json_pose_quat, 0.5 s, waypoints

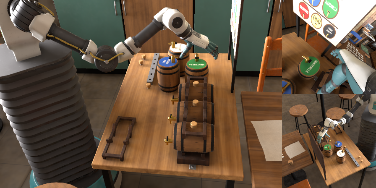R 625 -418 228, 4 12 -99, 90 -43 -1, 96, tips 16 -24 117, 21 116 117, 4 118 118, -12 117 116, -28 114 96. Base. Camera -51 -1364 918, 30 74 -60, 89 -44 -10
{"arm": {"position": [0.625, -0.418, 0.228], "rotation": [0.038, -0.845, -0.530, -0.050], "gripper": 0.096, "thumb": [0.016, -0.024, 0.117], "index": [0.021, 0.116, 0.117], "middle": [0.004, 0.118, 0.118], "ring": [-0.012, 0.117, 0.116], "little": [-0.028, 0.114, 0.096]}, "base": [0.000, 0.000, 0.000]}

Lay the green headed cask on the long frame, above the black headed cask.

{"arm": {"position": [0.653, -0.361, 0.199], "rotation": [0.051, -0.803, -0.590, -0.072], "thumb": [0.015, -0.021, 0.117], "index": [0.021, 0.115, 0.118], "middle": [0.004, 0.116, 0.119], "ring": [-0.013, 0.116, 0.116], "little": [-0.028, 0.113, 0.095]}}
